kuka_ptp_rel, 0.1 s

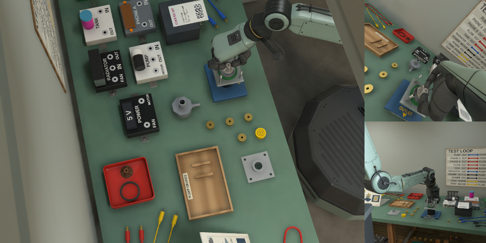R joints 45 12 82 14 -60 -26, 527 -356 103, -2 -1 -100, 93 -37 -2, 7, tips 23 36 129, 24 71 131, 8 53 80, -14 50 71. Torso joints 825. Base. Camera 1046 186 1591, -20 -29 -94, -84 54 1

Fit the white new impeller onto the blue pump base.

PTP_REL {A1 0.20, A2 -0.03, A3 -0.43, A4 0.52, A5 0.54, A6 -0.39}
GRIP(0.0)
SET_ring({ring_x 0.0, ring_y 0.0, ring_z 0.9})
